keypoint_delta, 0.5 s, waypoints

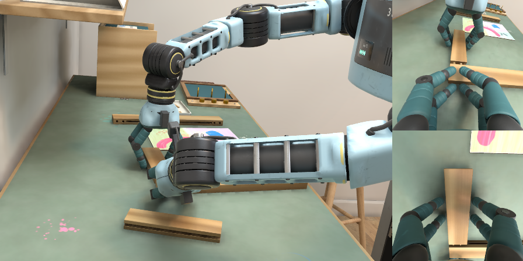R -51 378 927, 0 100 0, 95 0 30, 48, tips 19 -32 130, 19 33 131, -19 32 131, -19 -32 131. L -13 367 788, -18 54 82, 94 -13 30, 4, tips 19 10 131, 19 -10 131, -19 -10 131, -19 10 131. Base. Camera 396, 3 31 95, 99 -10 0

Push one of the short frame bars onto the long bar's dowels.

R471499598494501499504501500t500498501i500501500m500502500r500497500 L500502502500502500500502500t500500500i500500501m500493502r500501500 B500499500
